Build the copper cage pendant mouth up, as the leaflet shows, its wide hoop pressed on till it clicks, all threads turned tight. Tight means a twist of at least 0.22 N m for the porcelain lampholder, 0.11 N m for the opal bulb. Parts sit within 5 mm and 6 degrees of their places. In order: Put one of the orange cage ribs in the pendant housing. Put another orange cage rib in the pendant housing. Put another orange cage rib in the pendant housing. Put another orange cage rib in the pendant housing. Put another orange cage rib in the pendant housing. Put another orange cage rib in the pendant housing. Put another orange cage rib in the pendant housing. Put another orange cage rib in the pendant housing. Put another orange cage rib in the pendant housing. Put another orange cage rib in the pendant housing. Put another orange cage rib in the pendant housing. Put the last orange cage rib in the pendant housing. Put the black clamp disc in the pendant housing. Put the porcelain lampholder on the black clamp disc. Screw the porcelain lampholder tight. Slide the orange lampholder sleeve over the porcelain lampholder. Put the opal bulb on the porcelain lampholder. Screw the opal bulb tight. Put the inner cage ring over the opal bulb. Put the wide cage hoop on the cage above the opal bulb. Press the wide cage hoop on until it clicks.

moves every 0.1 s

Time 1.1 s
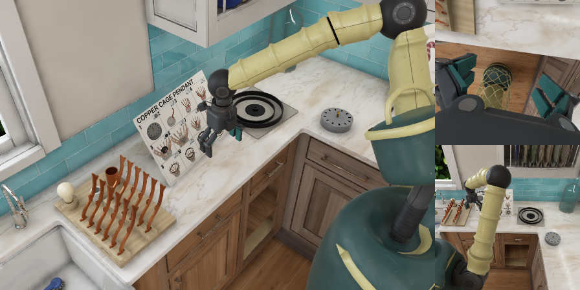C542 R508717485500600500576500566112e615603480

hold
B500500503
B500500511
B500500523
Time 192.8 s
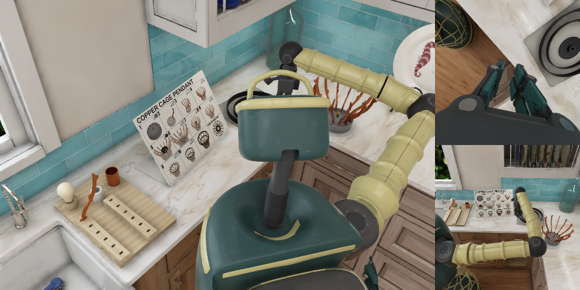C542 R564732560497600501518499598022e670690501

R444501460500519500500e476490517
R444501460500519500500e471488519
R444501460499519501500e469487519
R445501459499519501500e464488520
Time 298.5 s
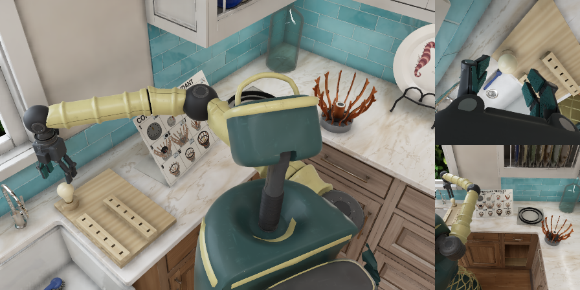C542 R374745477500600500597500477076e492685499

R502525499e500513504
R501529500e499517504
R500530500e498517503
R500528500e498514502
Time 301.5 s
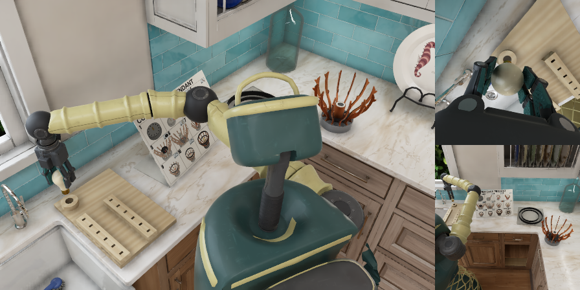C542 R374748477500600500597500477052e492687500

R500494500
hold
hold
hold
B500500495
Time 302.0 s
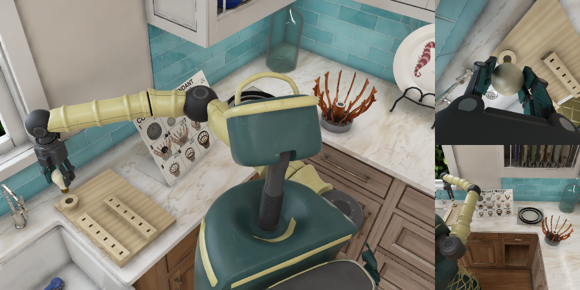C542 R374748477500600500597500477052e492686500

B500500481
R501499501 B500500463
R503499502 B500500451
R503499502 B500500450
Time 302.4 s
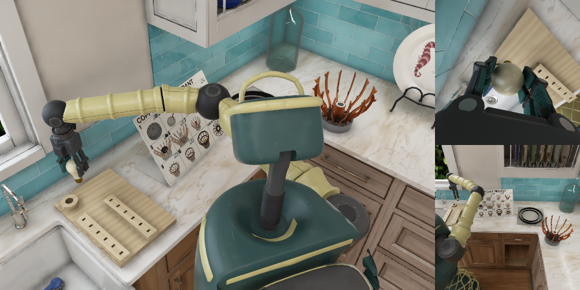C542 R385748492500600501595500468052e505686504

B500500458
B500500474
hold
R498500498
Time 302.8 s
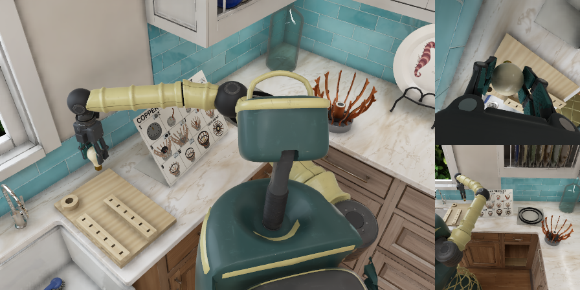C542 R396747505500600500592500460052e517686506

R498500499
hold
hold
hold
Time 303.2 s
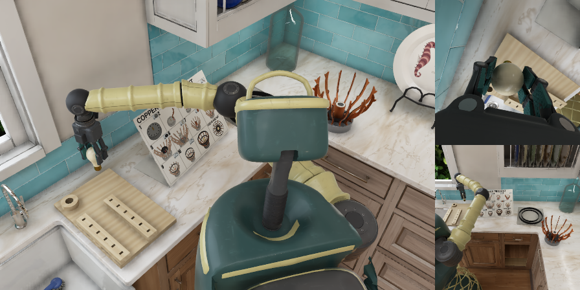C542 R395748505500600500592500460052e516686506

hold
R506497499500498500500
R514494498500495500500
R526490498500491500500e524492513
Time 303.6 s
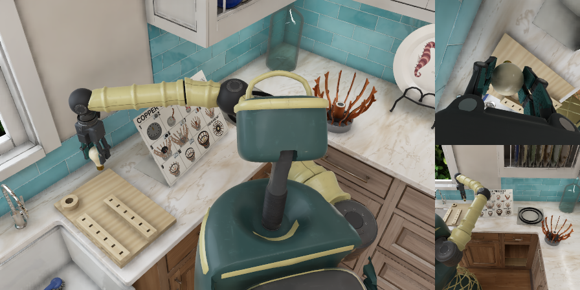C542 R399746504500600501594501465052e519684508

R536486497499488500500e534492518
R547482498499484500500e546489521
R556479498499480499500e553487521
R562479500499478499500e558490521
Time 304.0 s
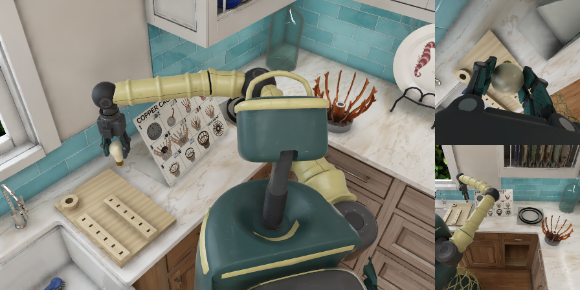C542 R421738504499600501600501490052e538680516

R563479503499477499500e560493519
R563480506499477498500e559494515
R563481509499478498500e560496512
R563481512499478499500e561499510
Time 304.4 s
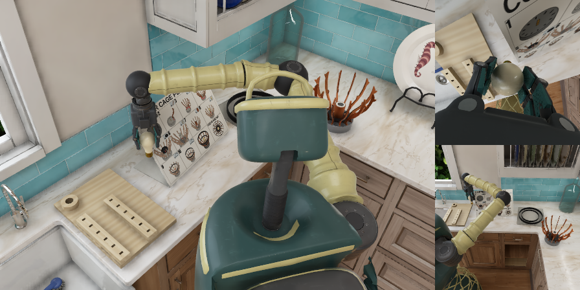C542 R448730507499600501597501524052e564677524

R563483515499477499500e562502508
R562484518499477499500e560504505
R561485520499477498500e559505502
R561486521500477498500e559506499
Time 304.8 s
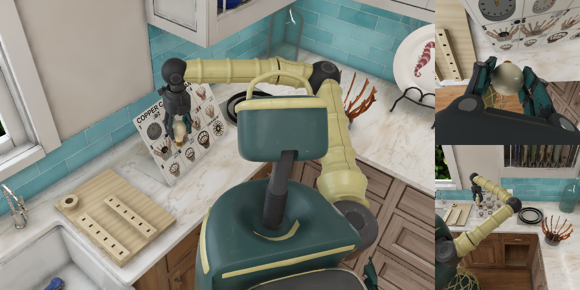C542 R474723516499600500583501555052e591678527

R561486522500478499500e559506496
R561487524499478499500e558506493
R561487525499477499500e556502489
R560488525500477499500e556491483
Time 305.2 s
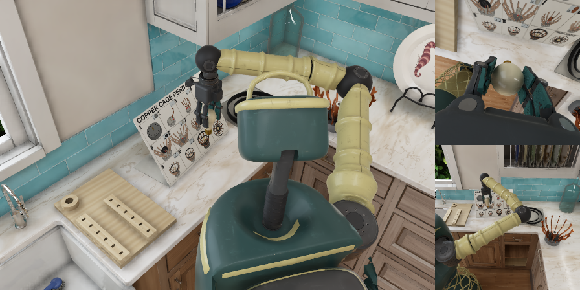C542 R500718527499600500561501580052e617681524

R560487526500478499500e555492481
R560487526500478499500e552496480
R560489527500478499500e549495478
R559490527500478499500e546499478
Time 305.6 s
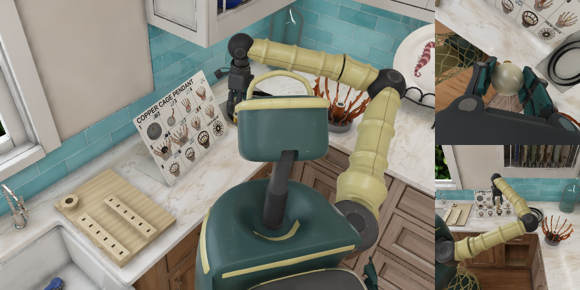C542 R526713539499600500531500595052e640678516

R558489527500478500500e544498476
R558491528500478500500e540496475
R559490528500478499500e537502477
R559492528500477499500e533499477
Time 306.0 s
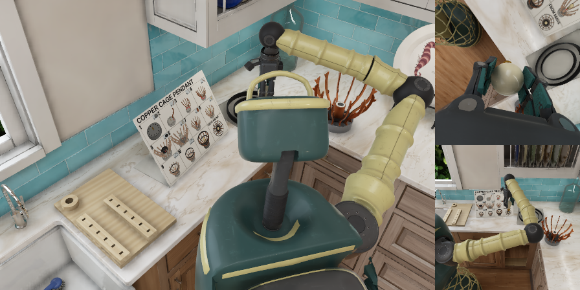C542 R551709551499600499498501600052e658678506

R558493529500477500500e530498477
R558492529501478500500e526502480
R558494529501478499500e524499479
R558495530500477499500
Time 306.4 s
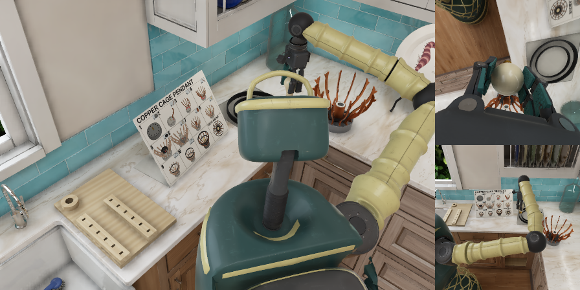C542 R577707565499600499464500593052e670678497

R558496530500477499500
R558499531501477500500
R558501532501476500500
R557504532501476499500e509501491
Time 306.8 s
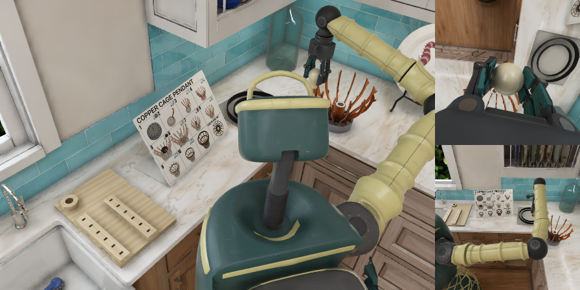C542 R602707579498600499434500575052e677680491

R555507532501476499500e507503494
R553512532501475499500
R552520533500475499500
R548528533500476499500
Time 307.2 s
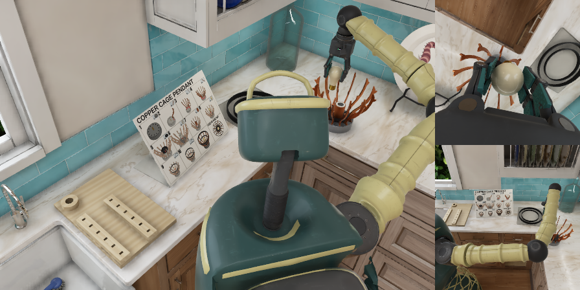C542 R625714593499600498411500546052e679682490

R543535532501476500500e499515506
R535539529502478499500e498518508
R528540525501481499500
R519537519501485499500
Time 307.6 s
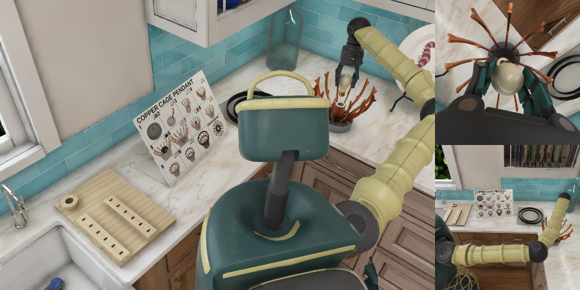C542 R640730606499600498401500516052e678689493

R511531513501490500500
R505523507501495500500
R500515502
R498507500
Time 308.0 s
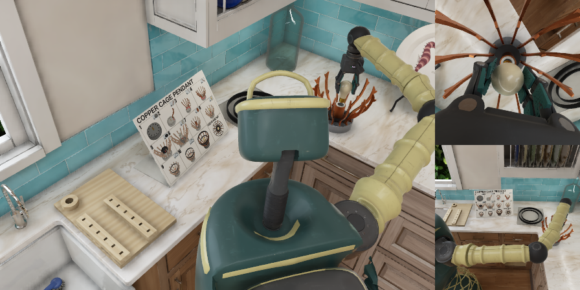C542 R642740608499600499400499510052e677692494

hold
R499499499
hold
hold
R498501500
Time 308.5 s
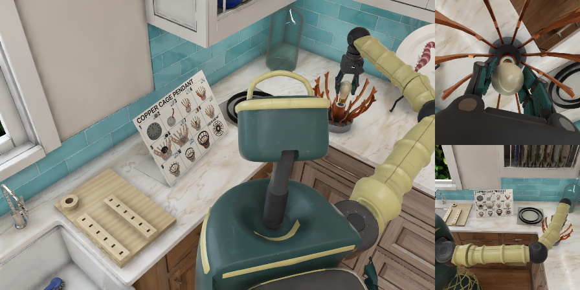C542 R642740608499600499400499510052e678692494

R498503501
R499504501
R499504500
R499504499
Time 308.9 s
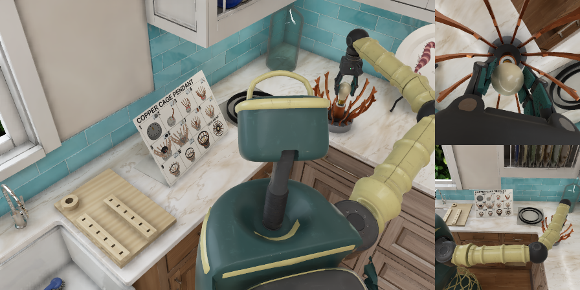C542 R642742609499600499400500510052e677692494

R499504499
R499503499
R499503499
R499504499e501505500
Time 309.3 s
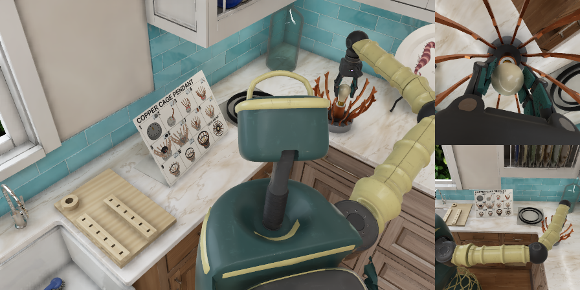C542 R642744609499600499400499510052e678693494

R499504500
R499504500
R499502500
R499499500
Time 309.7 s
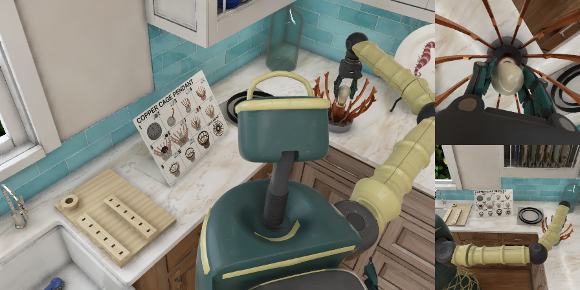C542 R642745608499600499400499510052e678694494

hold
hold
hold
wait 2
R500499500500509499500
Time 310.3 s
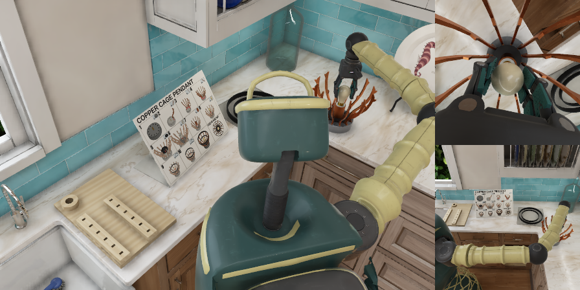C542 R642745608499600499401500511052e678694494

R500499500500521499500
R500499500500535499500
R499499500500545499500e501501498
R499499500500551499500
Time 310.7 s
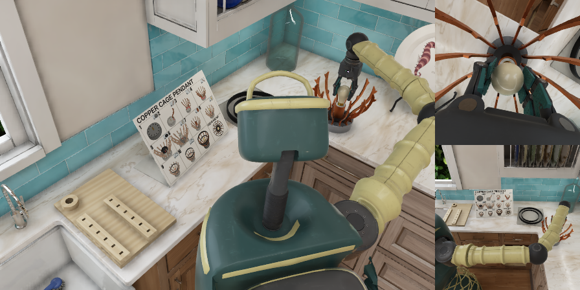C542 R642746609499600499421499562052e678694494

R499499500500552499500
R499499500500552499500e500498499
R500499500500552499500
R500499500500552499500
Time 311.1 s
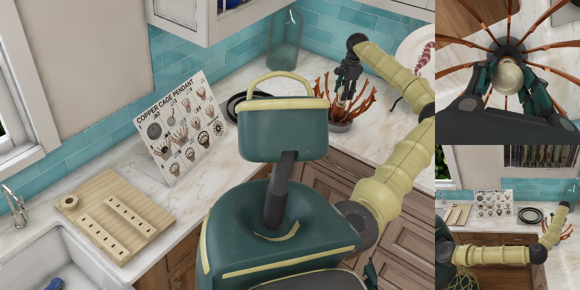C542 R642746609498600500488499599052e679693493

R499499500500552499500e500498499
R499499500500552499500
R499499500500551500500e500499500
R499499500500551500500
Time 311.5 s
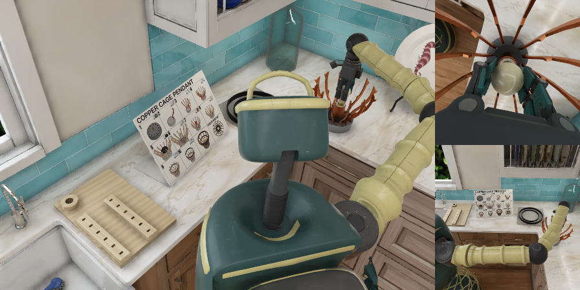C542 R642746609499600501561500579052e679692493

R499499500500552500500e500498499
R499498500500552500500
R499498500500552500500e499498501
R499498500500552499500
